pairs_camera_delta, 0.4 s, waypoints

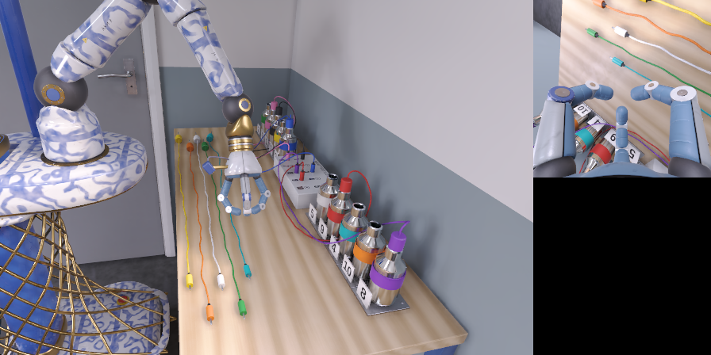R -47 88 791, 8 100 -1, -12 2 99, 28, tips 0 -22 133, 19 11 132, -19 11 133. Base. Camera 559, 6 -88 -47

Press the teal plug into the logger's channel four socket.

position x=-5 y=+71 z=-10 rotation rx=-8.5 ry=-5.7 rz=-1.0 grip=+1 thumb thumb_x=+0 thumb_y=+0 thumb_z=+0 index index_x=+0 index_y=+0 index_z=+0 middle middle_x=+0 middle_y=+0 middle_z=+0 | base forward=+0 left=+0 turn_left=+0.0
